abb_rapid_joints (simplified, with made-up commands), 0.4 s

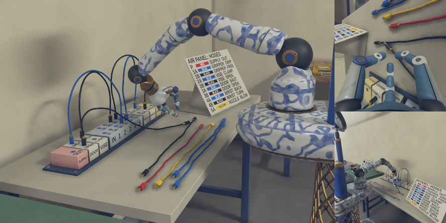R joints 15 66 8 67 -46 78 -37, 522 -244 81, -44 -54 -72, 47 55 -69, 24, tips 0 -20 147, 17 10 147, -17 10 147. Torso joints 595. Base. Camera 110 1279 530, 27 -92 -27, -96 -27 -3
MoveAbsJ [15.0,66.3,7.7,67.5,-45.9,77.8,-37.4], v10, fine, tool0;
g_MoveTo 24.1;
Set_thumb [0.0,-19.8,146.7];
Set_index [17.4,10.4,146.7];
Set_middle [-17.4,9.9,147.0];
Set_torso [594.7];
Set_base [0.0,0.0,0.0];

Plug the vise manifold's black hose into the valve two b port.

MoveAbsJ [15.1,69.4,6.8,66.3,-46.8,76.5,-37.6], v80, fine, tool0;
g_MoveTo 24.4;
Set_thumb [0.0,-19.9,146.7];
Set_index [17.2,10.3,146.6];
Set_middle [-17.3,9.8,147.0];
